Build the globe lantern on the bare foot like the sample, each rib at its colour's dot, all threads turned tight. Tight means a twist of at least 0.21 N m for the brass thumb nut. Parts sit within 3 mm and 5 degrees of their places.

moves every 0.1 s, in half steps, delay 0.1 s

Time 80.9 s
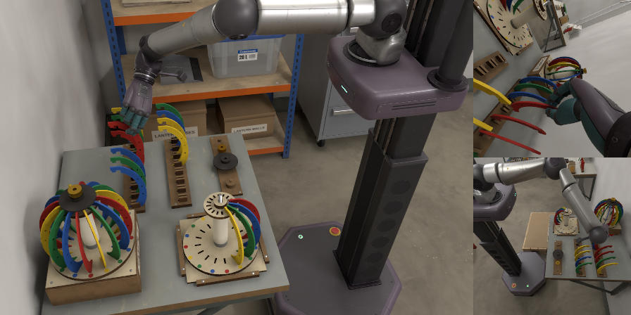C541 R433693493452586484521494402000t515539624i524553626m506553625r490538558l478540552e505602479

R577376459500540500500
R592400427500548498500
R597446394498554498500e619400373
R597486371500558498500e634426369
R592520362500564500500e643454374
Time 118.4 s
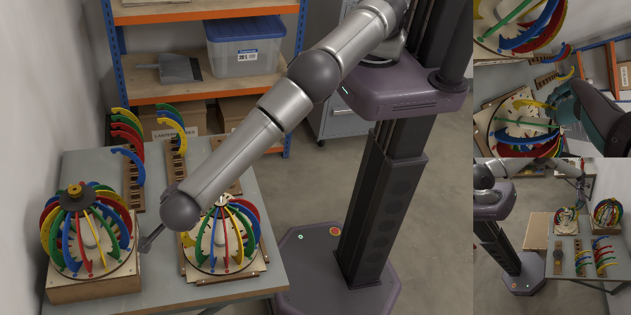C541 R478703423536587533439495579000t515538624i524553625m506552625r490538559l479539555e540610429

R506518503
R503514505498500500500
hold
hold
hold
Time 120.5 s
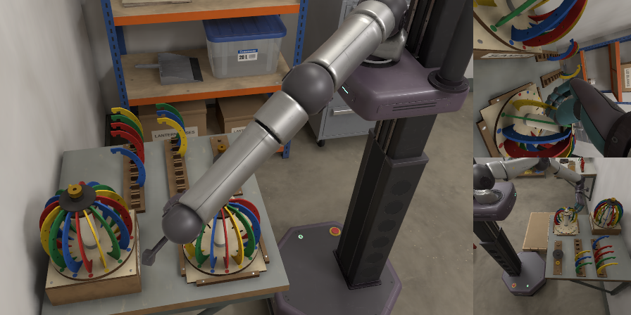C541 R479710422538586534437498578000t515538624i524553625m506552625r490538559l479539555e539618430

R501498504
hold
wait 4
Rt501508498i499497499m500496498
R502496502t500502499i500499499m500499499
Rt500499500i500501500m500501500
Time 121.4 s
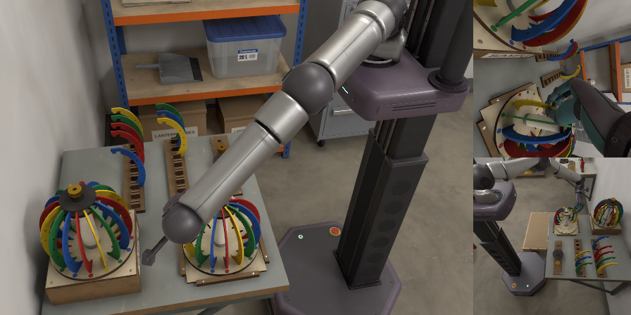C541 R479710422538586534437498577000t515538624i523553625m506552625r490538559l479539555e539618430

R500490502t500497500i500503500m500503500
R483468493498502502500t500495500i500506500m500507500r500500501l500500501
R467444491497504504500t500492500i500508500m500510500r500501503l500500502
R459440518493506509500t500496500i500506501
R467452560490508515500i500504501r500500502l500500502
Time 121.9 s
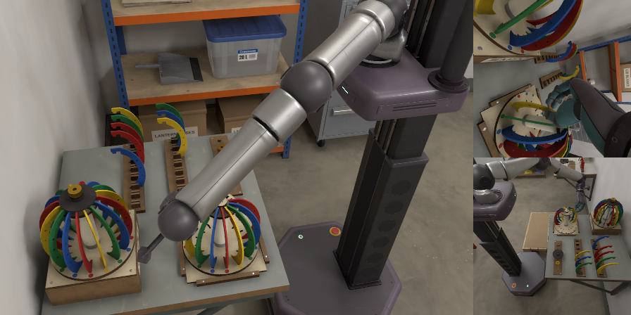C541 R476706421538586533438498578012t515532624i524559625m506559625r490538561l479539556e537617431

R475468597484512522500m501501500r500501504l500500502
R485480625481516529500
R491490648478518537500l500500502
R497496663475522545500
R500500672474524551500r500501501
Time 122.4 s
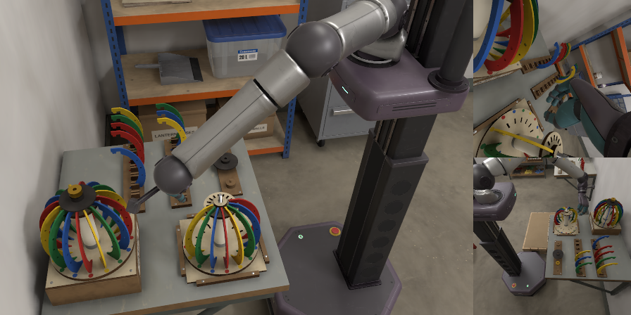C541 R469700440525595520446497584018t515530624i524563625m507563625r491539565l479539559e539595431

R500500674473526555500
R500502674477528555500
R500502674479528556500
R498504672481526556500
R498504672486524554500
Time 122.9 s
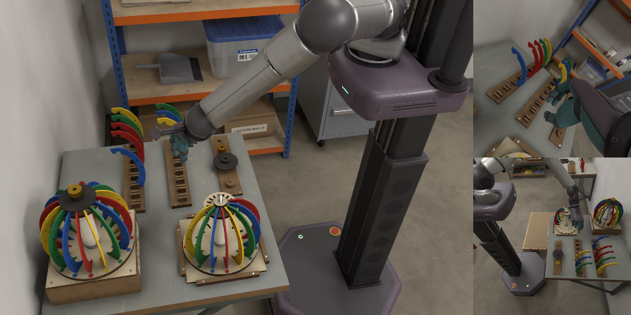C541 R468700476488599500465496593018t515530624i524563625m507563625r491540566l479539560e543586432

R497504667488522551500
R494506655491518543500
R493508639495514534500
R489518599497510522500
R488526563
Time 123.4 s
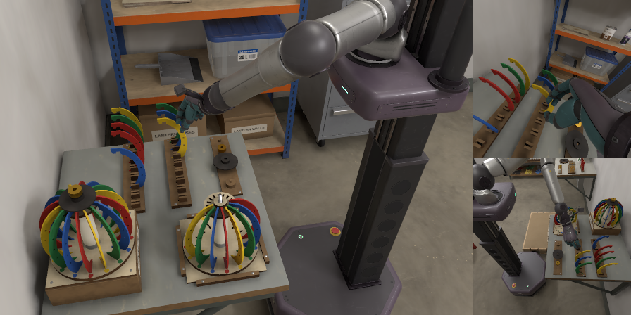C541 R465702510454589496481495598018t515530624i524563625m507563625r491540566l479539560e535599433

R490526529
R494520511
R497512504
hold
hold
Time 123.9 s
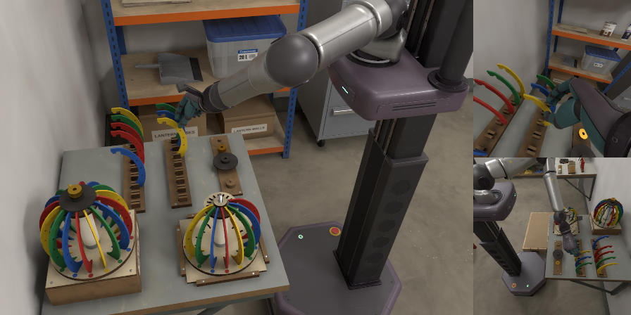C541 R463706518450587497484494599018t515530624i524563626m507563625r491540566l479539560e531606437

hold
R496512501500500502500t500504500i500495500m500495500
R490522500
R488526500t500504500i500494500m500495500
R490518500t500504500i500494500m500495500
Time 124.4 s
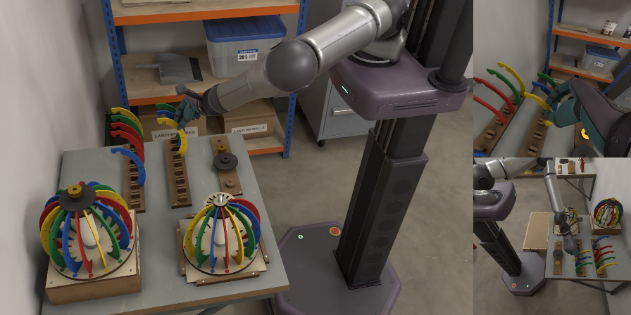C541 R462709518450586497484494599010t515534624i524559626m507559625r491540566l479539560e531609436

Rt500504500i500494500m500495500
Rt500504500i500494500m500494500
R502500502t500504500
Rt500503499i499497499m499498499
Rt501508497i498495497m499497497r499500497l500500498
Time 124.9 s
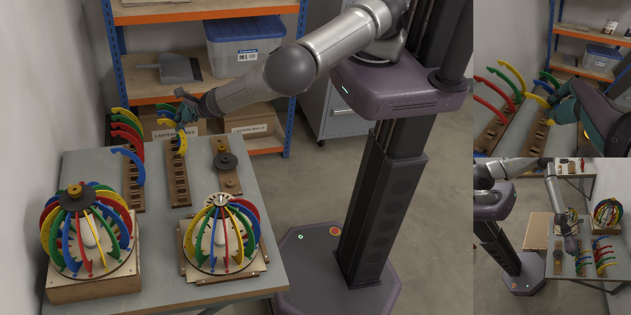C541 R461710518449586497484494599001t515537625i524553626m507553626r491540566l479539560e530612437

Rt501513495i498494496m499495496l501500497
Rr500500497
Ri499493498m500494498r500500497l501501497
Rr500500497
Rr500499498
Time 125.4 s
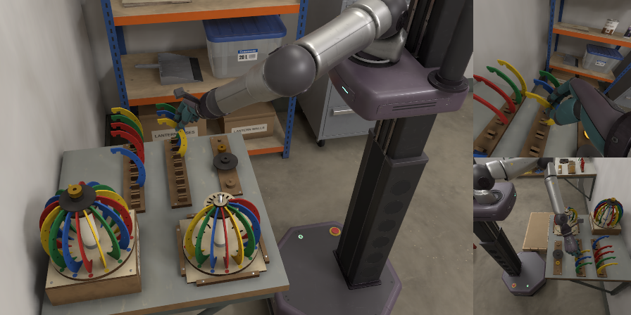C541 R461711518449586497484494599000t515539624i524553626m506553625r490540562l479540556e530612437

Rm499494497r500498499
Rr500498499
Ri498493497r500499498
Rr500499498
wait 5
R502490502
R502480502
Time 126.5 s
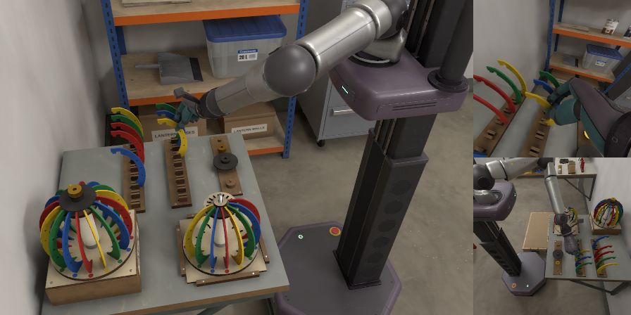C541 R461711518449586497484494599000t515538624i524552626m506553625r490538559l479540555e530612437

R502464502
R502450502
R502440502
R504438499
R519450479500498500500
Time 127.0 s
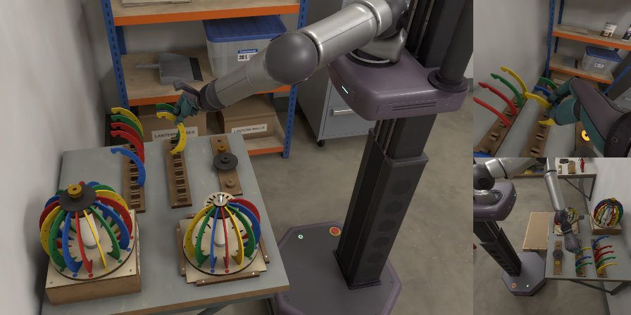C541 R461703518449586497484494599000t515538624i524552626m506553625r490538559l479540555e530604437

R540466451500496500500
R565484421500490500500
R581496397500486500500
R593504385500482500500
R595506379500480498500
